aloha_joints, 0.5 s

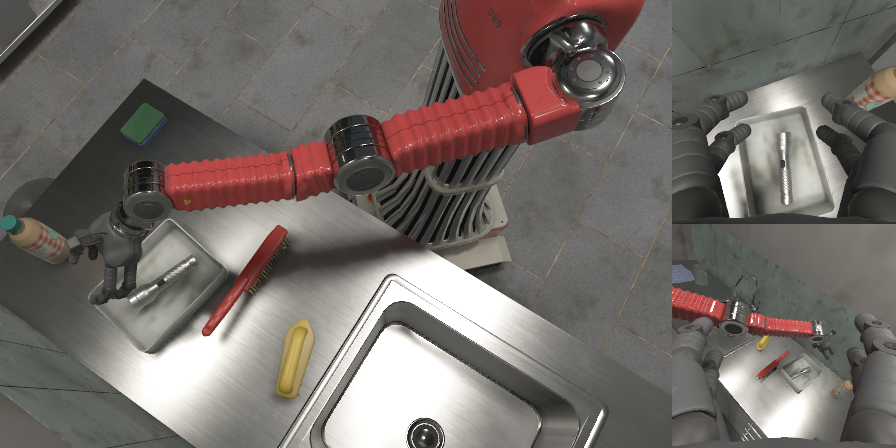R joints 77 31 -21 106 105 -78 66, 448 -65 1571, 18 95 -26, 94 -9 33, 126, tips 18 -74 147, 18 74 147, -18 74 147, -18 -74 147. L joints 76 3 -12 22 -7 -56 118, 856 310 1166, 66 26 -71, 37 -93 1, 68, tips 18 42 146, 18 -41 146, -18 -42 146, -18 42 147. Torso joints 612. Camera 487 615 2107, -7 -31 -95, -98 21 0
[1.330, 0.050, -0.209, 0.382, -0.122, -0.983, 2.065, 0.54, 0.018, 0.042, 0.146, 0.018, -0.041, 0.146, -0.018, -0.042, 0.146, -0.018, 0.042, 0.147, 1.353, 0.548, -0.361, 1.844, 1.834, -1.361, 1.157, 1.00, 0.018, -0.074, 0.147, 0.018, 0.074, 0.147, -0.018, 0.074, 0.147, -0.018, -0.074, 0.147, 0.612]

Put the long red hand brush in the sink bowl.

[1.161, 0.073, -0.210, 0.713, -0.139, -1.162, 2.089, 0.68, 0.018, 0.053, 0.146, 0.018, -0.052, 0.146, -0.018, -0.052, 0.146, -0.018, 0.053, 0.147, 1.354, 0.549, -0.359, 1.844, 1.835, -1.362, 1.158, 1.00, 0.018, -0.074, 0.147, 0.018, 0.074, 0.147, -0.018, 0.074, 0.147, -0.018, -0.074, 0.147, 0.612]
